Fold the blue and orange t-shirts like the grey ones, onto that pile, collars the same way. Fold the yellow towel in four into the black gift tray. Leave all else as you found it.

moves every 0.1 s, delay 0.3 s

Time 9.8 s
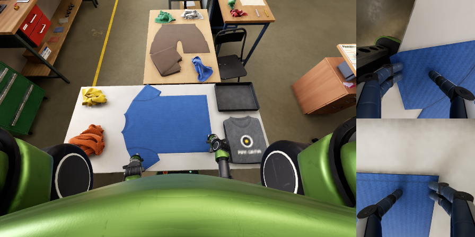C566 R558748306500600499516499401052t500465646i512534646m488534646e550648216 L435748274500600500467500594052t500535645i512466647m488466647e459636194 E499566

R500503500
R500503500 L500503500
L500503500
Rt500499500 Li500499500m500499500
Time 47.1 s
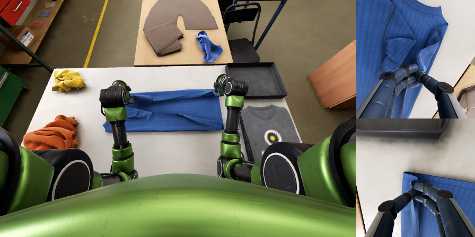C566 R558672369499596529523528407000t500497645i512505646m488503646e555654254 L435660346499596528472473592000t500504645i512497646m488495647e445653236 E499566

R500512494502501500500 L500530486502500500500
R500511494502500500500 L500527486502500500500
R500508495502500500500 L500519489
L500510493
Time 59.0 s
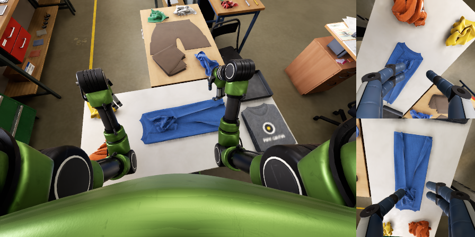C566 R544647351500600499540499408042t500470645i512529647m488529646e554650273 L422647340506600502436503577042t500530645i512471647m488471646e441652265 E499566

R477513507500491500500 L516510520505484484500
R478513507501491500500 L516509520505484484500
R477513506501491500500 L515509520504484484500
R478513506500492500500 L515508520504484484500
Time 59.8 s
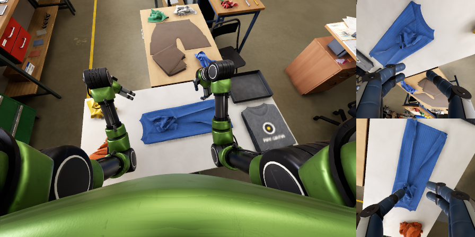C566 R529655357501600499558499418042t500470645i512529647m488529646e551650274 L434654354538590520417524551042t500530645i512471647m488471646e440651266 E499566

R477513502501492500500 L510506518502483485500
R477514502500492500500 L509506519501483485500
R478514501500492501500 L508506518501483485500
R477514501500492501500 L507506518501483485500
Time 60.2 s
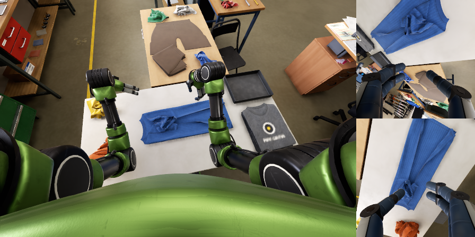C566 R522660359501600499565499424042t500470645i512529647m488529646e549650274 L438657361549582530414538535042t500530645i512471647m488471646e440651267 E499566

R478513500500492501500 L506506518501483485500
R477513499500493501500 L505506518500482486500
R478513498500493501500 L503506517500482486500
R477514498501493500500 L503506516499482486500
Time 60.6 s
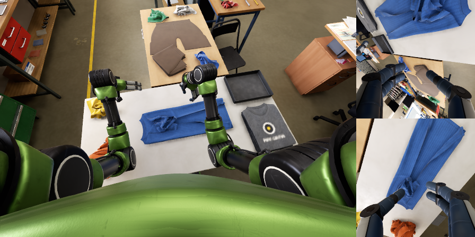C566 R513665360501600499573499431042t500470645i512529647m488529646e547650274 L441659369556571543418554517042t500530645i512471647m488471646e440651268 E499566

R478514497501493500500 L502506516499482486500
R478514497500493501500 L501506516499482486500
R478513496500493501500 L500507515499482486500
R478513496500493501500 L499507514498482486500
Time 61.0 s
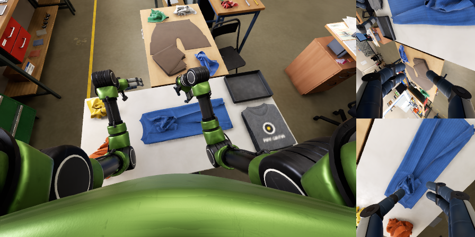C566 R506670359501600499577499437042t500470645i512529647m488529646e546650274 L442661374557564552424565502042t500530645i512471647m488471646e440651268 E499566

R478514495500493501500 L499508514497482486500
R479514495500493501500 L498508513497482487500
R479514494500493501500 L497509512497482487500
R479513494501494500500 L496510512497482487500
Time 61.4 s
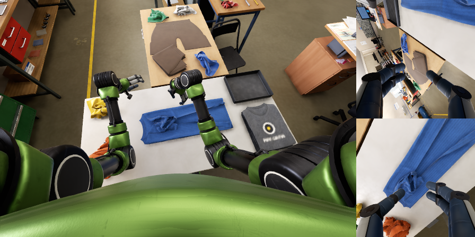C566 R498675358500600499583499444042t500470645i512529647m488529646e544649274 L441664381554555564439578484042t500530645i512471647m488471646e439651269 E499566

R479514493501494500500 L495511511497482487500
R479514493500494500500 L495511510496482488500
R480514492500494501500 L494511509496482488500
R480513492500494501500 L494512509496482488500
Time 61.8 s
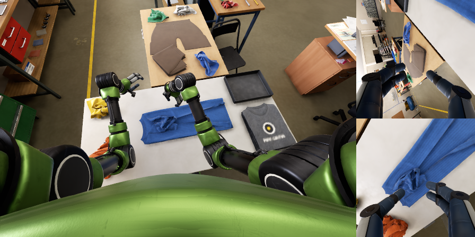C566 R491679357500600499587500450042t500470645i512529647m488529646e543649274 L440667385548550572454584472042t500530645i512471647m488471646e439651270 E499566

R481514491500494501500 L493512508495482488500
R482513491500494501500 L494512507495482488500
R488509493 L495508504
L498505501498493495500
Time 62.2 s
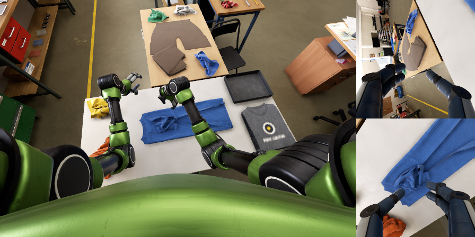C566 R483685354500600499590500457042t500470645i512529647m488529646e541649274 L437671389538547579476588459042t500530645i512471647m488471646e439650270 E499566

R498501498
hold
L501499499
hold
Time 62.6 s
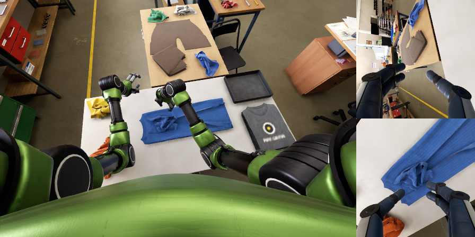C566 R480687353499600499592500460042t500470645i512529647m488529646e540649273 L436674391533547582488588454042t500530645i512471647m488471646e439650271 E499566

hold
hold
L502498499
R502499499
hold
L501498499
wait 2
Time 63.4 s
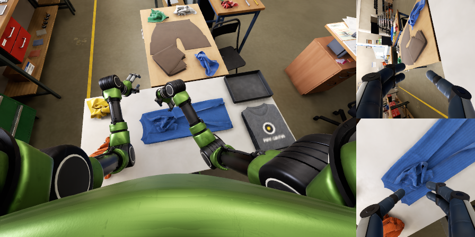C566 R480687353499600499592500460042t500470645i512529647m488529646e540649274 L436674391533547582488588454042t500530645i512471647m488471646e439650271 E499566

R494504496500498500500 L498504501499494497500
R488509492500496500500 L495509503497488493500
R483512490500494500500 L493514503495484490500
R482513489500494500500 L492516503494482488500
R482514489501494500500 L492516502493482488500
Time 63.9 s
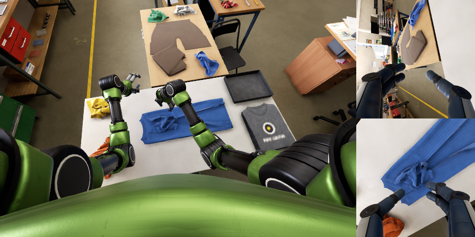C566 R480687353499600499592500460042t500470645i512529647m488529646e540649273 L436674391532547582489588453042t500530645i512471647m488471646e439650271 E499566

R483514488501494501500 L492517501493481488500
R483514488500494501500 L493517500493482489500
R483514488500494501500 L493518499493482489500
R483513487500495500500 L493518498493482489500
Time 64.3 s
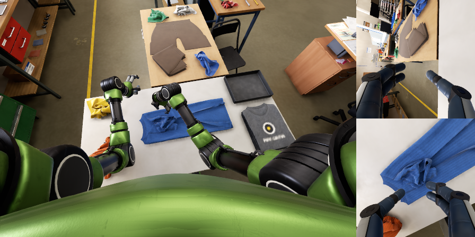C566 R473692349500600499595500467042t500470645i512529647m488529646e538649273 L433679392521550584513584447042t500530645i512471647m488471646e439650271 E499566

R484513487500495500500 L493519497492481489500
R485513487500495501500 L493519496492481489500
R485514486500495501500 L494519495491482490500
R485514486500495501500 L494519494491482490500
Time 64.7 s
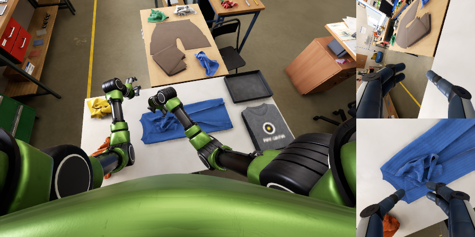C566 R468697346499600499596501473042t500470645i512529647m488529646e537649273 L430685393511554583532578445042t500530645i512471647m488471646e438650272 E499566

R485513485500495500500 L495520493491482490500
R486513485500495500500 L495520492491482490500
R486513485500495500500 L496520492491482490500
R487513485500495501500 L497520491491482490500
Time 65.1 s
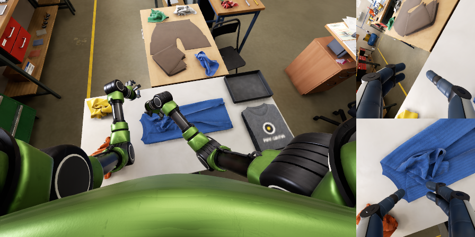C566 R463702342499600499598501479042t500470645i512529647m488529646e536649272 L428692391501562579552567447042t500530645i512471647m488471646e438650273 E499566

R487513485501495501500 L498520489491482490500
R488513485501495501500 L498520488490482490500
R488513484500495500500 L498519487490482490500
R489513484500495500500 L499519487490483491500
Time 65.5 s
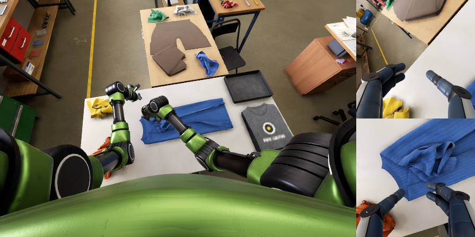C566 R458706337499600499599501484042t500470645i512529647m488529646e534648271 L426699389492570571570554454042t500530645i512471647m488471646e438649273 E499566

R488513484500495500500 L500519487490483491500
R489514484500495500500 L502519486489483491500
R489513484500495500500 L502519485489482491500
R490513483500496500500 L503518484489482491500
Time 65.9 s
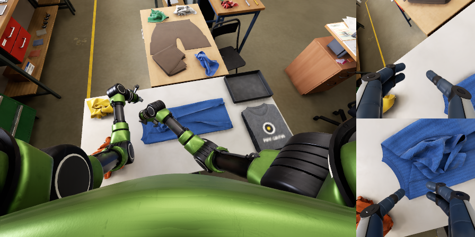C566 R453711333499600499600501490042t500470645i512529647m488529646e533648270 L424706385487579560584541465042t500530645i512471647m488471646e438649274 E499566

R491513483500496501500 L504518483489482491500
R491513482500496500500 L505517483489483491500
R492513482501495500500 L505517483488483491500
R492513483501495500500 L506516483488483491500
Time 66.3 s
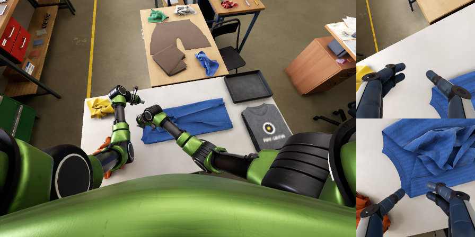C566 R449716327499600499600501496042t500470645i512529647m488529646e531648269 L425714379485588545594526480042t500530645i512471647m488471646e438649274 E499566

R492513483500496500500 L507516482488483491500
R493513483500496500500 L508515481488483491500
R493512482500496500500 L508514481488483491500
R494512482500496500500 L509513481488483491500
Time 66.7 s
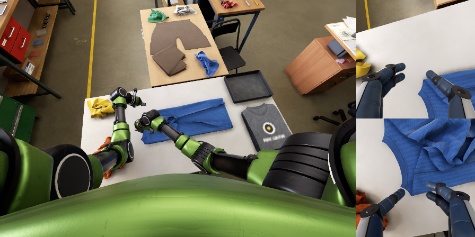C566 R446720322500600500600500501042t500470645i512529647m488529646e530648269 L426719374486594532599516495042t500530645i512471647m488471646e437649275 E499566

R494512482500496500500 L510512481487484492500
R494512482501496500500 L511511481487484492500
R495512483501496500500 L511510482488485492500
R496508488 L508507487491489494500
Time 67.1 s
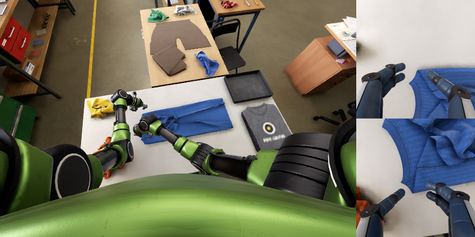C566 R443725316500600499600500506042t500470645i512529647m488529646e528648268 L429725367493599514599505515042t500530645i512471647m488471646e437649275 E499566

R499504493
hold
L501499499500499500500
hold
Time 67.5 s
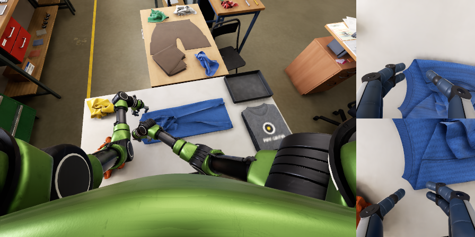C566 R441729311500600500599500510042t500470645i512529647m488529646e528648267 L432729362499600501596500529042t500530645i512471647m488471646e437649276 E499566

hold
R500506498500497500500 L500505500500504500500
R499512497500495500500 L499512500500507500500
R499517496500493500500 L498517501500510500500
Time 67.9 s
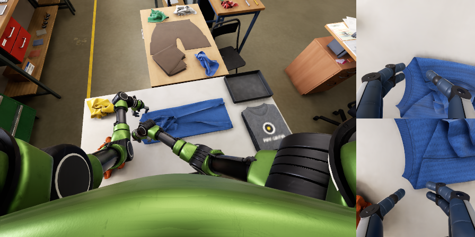C566 R441729311500600500599500510042t500470645i512529647m488529646e528648267 L432729362500600500595500531042t500530645i512471647m488471646e437649276 E499566

R499518496500493501500 L497519501500511500500
R499519496500493501500 L497519502500511500500
R499518496500494500500 L498517501500510500500
R500512497500496500500 L499511501500507500500
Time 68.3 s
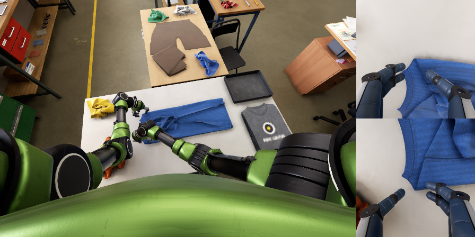C566 R441732311500600500599500515042t500470645i512529647m488529646e526647268 L432732362500600500597500525042t500530645i512471647m488471646e436647279 E499566

L500506499
R501502498
hold
hold
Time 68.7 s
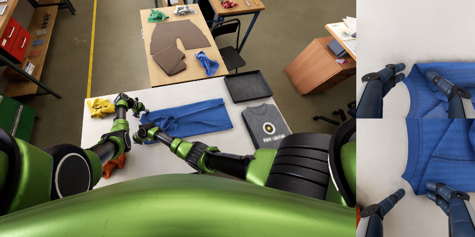C566 R440739309500600500598500522042t500470645i512529647m488529646e523645270 L431738363500600500599500513042t500530645i512471647m488471646e434644286 E499566

hold
hold
R501501499 L501500500
R501502499 L501501499
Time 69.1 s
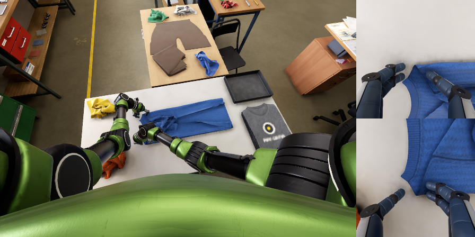C566 R440739309500600500597500522042t500470645i512529647m488529646e522645270 L431739363500600499599500513042t500530645i512471647m488471646e434644286 E499566

R501502499 L501502499
L501502499
R501501499 L500502499
R501502499
hold
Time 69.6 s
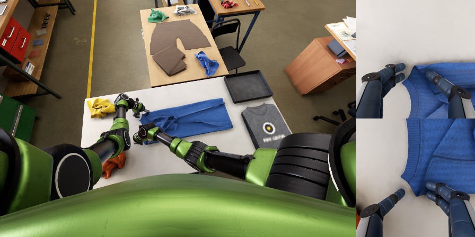C566 R440739309500600500597500522042t500470645i512529647m488529646e522645270 L431740363500600500599500513042t500530645i512471647m488471646e434644286 E499566

L501501499
Ri500499500
Rm500500501 Lt500500501
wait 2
L500501499500500501500
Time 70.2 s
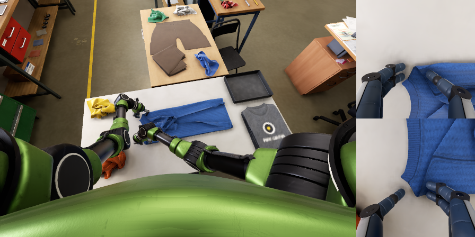C566 R440740309500600500597500522042t500470645i512529647m488529647e521645271 L430740363501600500599499513042t500530646i512471647m488471646e433644287 E499566

Rt500505500i500495500m500495500 L501502499t500495500i500505500m500505500
R503502499
Rt500505500i500495500m500495500 L503501499t500494500i500505500m500505500
R504502499t500505500i500495500m500495500 Lt500495500i500505500m500505500
R504501499t500505500i500495500m500495500 L503501499t500495500i500505500m500505500
R504501499t500505500i500495500m500495500 Lt500495500i500505500m500505500
R504501500t500505500i500495500m500495500 L503501499t500495500i500505500m500505500
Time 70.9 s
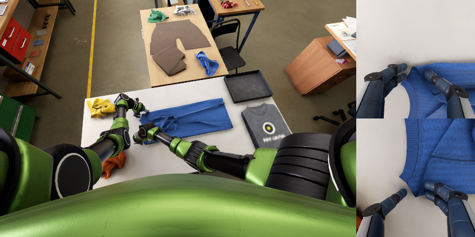C566 R440740310500600500597500522034t500474645i512526647m488526647e521645271 L431740363501600500599499513034t500526646i512475647m488476646e433644288 E499566

Rt500505500i500495500m500496500 Lt500495500i500505500m500505500
R503501500t500505500i500495500m500496500 L503502499t500495500i500505500m500505500
R504501499t500505500i500495500m500496500 L503502499t500495500i500505500m500505500
R504502499t500505500i500495500m500496500 L503501499t500495500i500505500m500505500
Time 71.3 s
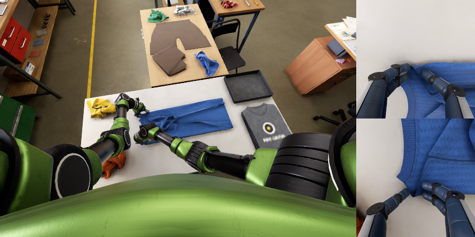C566 R441740310500600500597500522023t500480645i512521646m488520646e522645270 L431740363501600500599499513023t500521645i512481647m488481646e433644287 E499566

R504502499t500505500i500495500m500496500 L503501499t500495500i500505500m500505500
R504502500t500505500i500495500m500496501 L503502499t500495500i500506500m500505500
R504502500t500505500i500495500 L503502499t500495500i500506499m500505500
Rt500506500i500495500m500496501 Lt500495500i500507499m500505500
